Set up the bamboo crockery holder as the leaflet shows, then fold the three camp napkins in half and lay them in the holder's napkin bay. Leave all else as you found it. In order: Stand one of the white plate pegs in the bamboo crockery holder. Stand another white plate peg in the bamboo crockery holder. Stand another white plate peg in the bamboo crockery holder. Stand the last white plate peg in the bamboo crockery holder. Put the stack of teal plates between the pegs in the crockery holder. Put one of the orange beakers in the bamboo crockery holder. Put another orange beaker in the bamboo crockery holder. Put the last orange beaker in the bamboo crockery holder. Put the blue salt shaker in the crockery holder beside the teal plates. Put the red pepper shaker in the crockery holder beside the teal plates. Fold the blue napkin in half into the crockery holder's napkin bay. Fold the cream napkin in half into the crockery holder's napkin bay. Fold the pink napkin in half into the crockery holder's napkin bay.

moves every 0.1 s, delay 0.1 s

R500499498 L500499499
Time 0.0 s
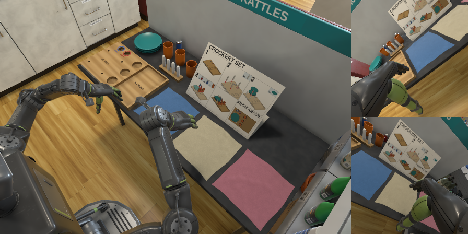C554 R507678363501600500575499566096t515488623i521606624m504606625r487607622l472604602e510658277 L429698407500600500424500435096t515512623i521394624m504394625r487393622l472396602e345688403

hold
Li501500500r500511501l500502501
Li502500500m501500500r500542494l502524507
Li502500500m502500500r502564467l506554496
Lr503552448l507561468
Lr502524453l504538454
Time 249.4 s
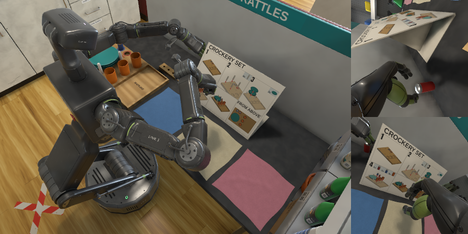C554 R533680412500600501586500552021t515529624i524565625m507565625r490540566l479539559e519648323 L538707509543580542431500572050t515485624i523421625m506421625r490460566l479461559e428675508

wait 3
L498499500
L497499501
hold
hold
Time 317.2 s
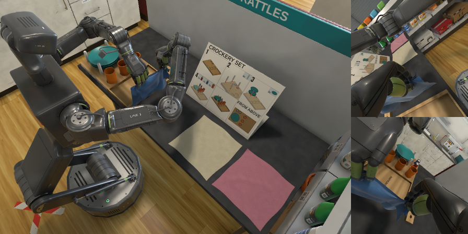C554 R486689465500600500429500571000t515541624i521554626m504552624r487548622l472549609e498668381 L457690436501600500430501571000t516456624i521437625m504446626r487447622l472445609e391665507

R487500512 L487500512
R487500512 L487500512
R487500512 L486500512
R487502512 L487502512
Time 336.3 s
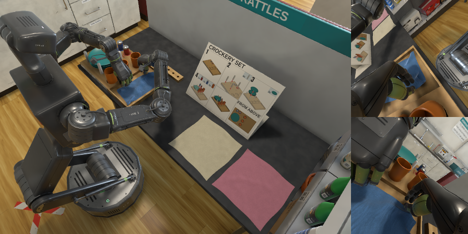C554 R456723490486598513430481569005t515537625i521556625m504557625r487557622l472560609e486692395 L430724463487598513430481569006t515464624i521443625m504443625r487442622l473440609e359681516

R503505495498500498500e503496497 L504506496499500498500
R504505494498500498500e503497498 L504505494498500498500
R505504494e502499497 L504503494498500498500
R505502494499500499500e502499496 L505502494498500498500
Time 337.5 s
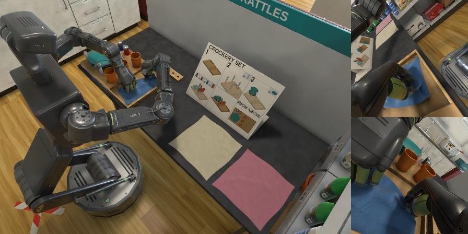C554 R463727483493600507430491570005t515537625i521557625m504557625r487557622l472560609e490690391 L436728457493600507430490570006t515464624i521443625m504443625r487442622l473440609e363686515

R501499498
hold
hold
hold
hold
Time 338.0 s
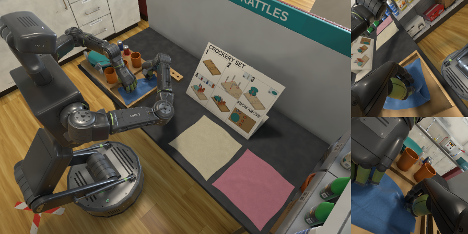C554 R463727483494600506430492570005t515537625i521557625m504557625r487557622l472560609e490690391 L437728456494600506429491570006t515464624i521443625m504443625r487442622l473440609e363686515

R499498500t500491500i500510500m500509500r500509500l501507500 L500498499t500510500i500490500m500491500r500492500l500492500
R498497501t500485500i500515500m500512500r500511500l500514500 L500496499t500515500i500485500m500488499r500486500l499486500
R497495502i500514500m500512500 L499494500m500488500
R497493502m500508500r500508500l500509500 L499493500m500492500r500492500l500492500
R497491503 L498492500
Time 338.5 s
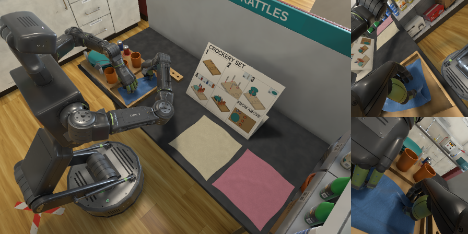C554 R463726484494600506430492570032t515524625i521571625m504569625r487568622l472572610e489689392 L437727457494600506429491570032t515477624i521429625m504431625r487429622l472427609e363685515

R497491504r500504500 L496491499
R498490504 L494490500
R500490503500500499500 L493490500499500499500
R502490503499500499500 L492491500
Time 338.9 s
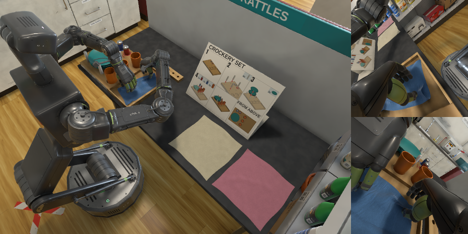C554 R462722486494600506430492570035t515522625i521572625m504572625r487573622l473575610e489687394 L435723457494600506429491570036t515479624i521428625m504428625r487427622l472426609e361683516

R503492502499500499500 L492493499499500499500
R502492502 L493493499499500499500
R502493501499500499500 L494494500e493495502
R502495501 L495495500e495494502
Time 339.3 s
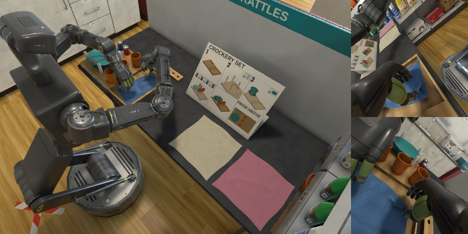C554 R463719487495600505429493571035t515522625i521572625m504572625r487573622l473575610e488685396 L432720457496600504429494570036t515479624i521428625m504428625r487427622l472426609e357682516

R501497500 L497497499500500499500
L498498499
R500498499
hold
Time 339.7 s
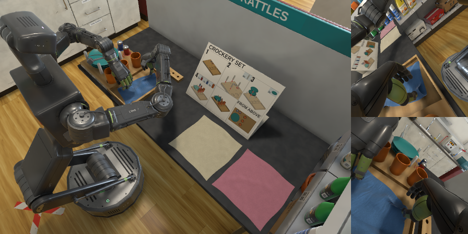C554 R463719487496600504429494571035t515522625i521572625m504572625r487573622l473575610e488684397 L431719457497600504429495570036t515479624i521428625m504428625r487427622l472426609e356681517

hold
R500500499500500499500t500497500i500503500m500503500r500503500l500503500 L500501499t500503500i500497500m500497500r500497500l500497500
R501501499 L500502499499500500500
R501503499499500498500t500497500 L499503500
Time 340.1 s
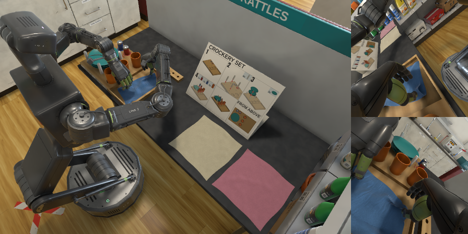C554 R464719487497600504429495571039t515520625i521574625m504574625r487575622l473577610e488684397 L431720457497600503429495570040t515480624i521426626m504426625r487425622l472423609e356682517

R502505498498500498500 L499504501
R502506498498500498500 L499506501499501499500
R502507498497500497500 L499508501
R501508499497500497500 L499508501499500499500
